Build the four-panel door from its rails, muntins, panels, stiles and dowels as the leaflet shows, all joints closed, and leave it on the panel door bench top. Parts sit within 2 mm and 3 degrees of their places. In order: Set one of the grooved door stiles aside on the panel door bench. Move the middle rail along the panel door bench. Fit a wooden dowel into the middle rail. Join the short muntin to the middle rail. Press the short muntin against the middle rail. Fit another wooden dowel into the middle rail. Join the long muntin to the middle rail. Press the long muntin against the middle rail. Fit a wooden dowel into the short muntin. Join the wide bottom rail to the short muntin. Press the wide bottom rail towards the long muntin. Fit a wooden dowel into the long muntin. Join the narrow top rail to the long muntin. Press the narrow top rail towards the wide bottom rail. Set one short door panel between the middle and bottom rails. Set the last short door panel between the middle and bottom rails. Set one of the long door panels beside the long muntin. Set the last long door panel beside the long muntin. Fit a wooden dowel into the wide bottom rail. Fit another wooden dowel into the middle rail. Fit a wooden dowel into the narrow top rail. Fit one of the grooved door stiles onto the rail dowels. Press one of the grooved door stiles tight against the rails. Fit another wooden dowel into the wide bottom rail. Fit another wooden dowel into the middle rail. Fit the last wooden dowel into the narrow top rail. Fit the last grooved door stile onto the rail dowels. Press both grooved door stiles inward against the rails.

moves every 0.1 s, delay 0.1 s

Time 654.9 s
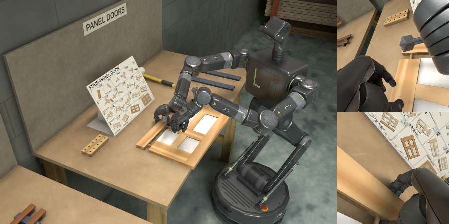C534 R496770619508596525416493554044t512514624i524572626m507573626r490543556l478542551e537708667 L517742564500600500598500517014t515474624i515432625m506457574r490460566l478461560e614721555

hold
Rt503514498i499491498m499491497
Rt500499500i500499500m500499500
Ri500501500m500501500
Rt500497500i500501500
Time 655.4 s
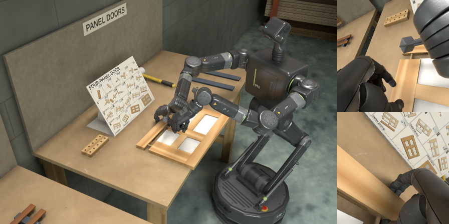C534 R497770618508596525416493554046t511514623i524574626m507576626r490543556l478542551e537708666 L517742564500600500598500517014t515474624i515432625m506457574r490460566l478461560e614721555

Rt500497500i500501500m500501500
Rt501495500i500501500
Rt502489501i500510500m499508499r500500503l500499501
Rt504485501i500514500m499511499r500499504l501498505
Rt505484501i500515499m499510499r500498507l500499504
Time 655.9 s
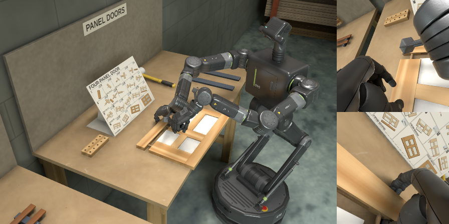C534 R497770618508596525416493554052t511514623i524580626m507582626r490542557l478541552e537708666 L517742564500600500598500517014t515474624i515432625m506457574r490460566l478461560e614721555

Rt506482500i500506499m499503499l500499503
Rt508483500i500499500m500499500r500501503l500500502
Rt509484499i500496500r500500502
R504503499t509485499r500500502l501500502 L505499497
